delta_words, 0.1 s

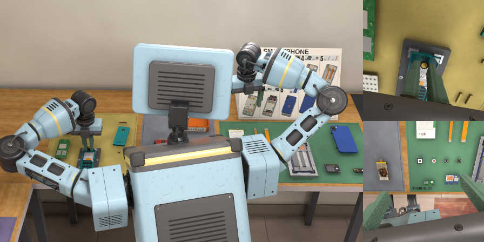R 244 1126 1525, 0 100 0, 97 0 24, 110. L -324 1322 1511, 0 100 0, 100 0 1, 12. Base. Camera 1370, 1 62 79, 100 -2 0

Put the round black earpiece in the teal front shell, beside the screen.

R right 0 L down 4 close 3 B500500500
